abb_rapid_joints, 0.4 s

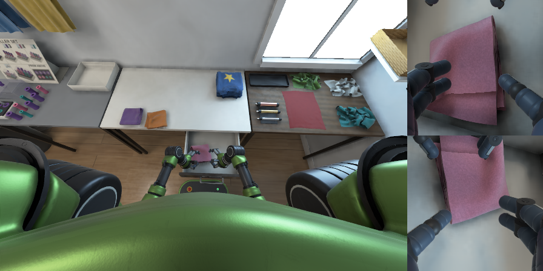R joints -12 -21 100 27 -90 -7, 336 -55 736, 41 52 -75, 88 -2 47, 55, tips 0 -37 145, 12 36 147, -12 35 147. L joints -14 -19 95 27 -89 -10, 330 45 715, 37 -54 -76, -89 3 -45, 55, tips 0 37 145, 12 -36 147, -12 -36 147. Torso joints 657. Base. Head 0 66. Camera 90 0 1640, 41 0 -91, 0 -100 0
T_ROB_R: MoveAbsJ [-12.1,-20.8,100.5,27.0,-90.1,-7.2], vmax, fine, tool0;
T_ROB_R: g_MoveTo 55.0;
T_ROB_R: Set_thumb [0.0,-36.6,145.4];
T_ROB_R: Set_index [11.5,35.5,146.6];
T_ROB_R: Set_middle [-11.5,35.4,146.9];
T_ROB_L: MoveAbsJ [-13.8,-19.0,95.5,27.0,-88.9,-9.7], vmax, fine, tool0;
T_ROB_L: g_MoveTo 55.1;
T_ROB_L: Set_thumb [0.0,36.5,145.3];
T_ROB_L: Set_index [11.5,-35.8,146.8];
T_ROB_L: Set_middle [-11.5,-35.6,146.6];
Set_torso [657.4];
Set_base [0.0,0.0,0.0];
Set_head [-0.1,65.8];

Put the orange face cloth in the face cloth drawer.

T_ROB_R: MoveAbsJ [-8.0,-21.2,106.8,26.0,-95.1,-9.2], vmax, fine, tool0;
T_ROB_R: g_MoveTo 54.9;
T_ROB_R: Set_thumb [0.0,-36.7,145.6];
T_ROB_R: Set_index [11.5,35.4,146.6];
T_ROB_R: Set_middle [-11.5,36.0,146.5];
T_ROB_L: MoveAbsJ [-14.0,-16.4,94.4,27.1,-90.1,-8.9], vmax, fine, tool0;
T_ROB_L: g_MoveTo 54.9;
T_ROB_L: Set_thumb [0.0,36.4,145.4];
T_ROB_L: Set_index [11.5,-35.7,146.9];
T_ROB_L: Set_middle [-11.5,-36.4,146.3];
Set_base [0.2,0.1,0.0];
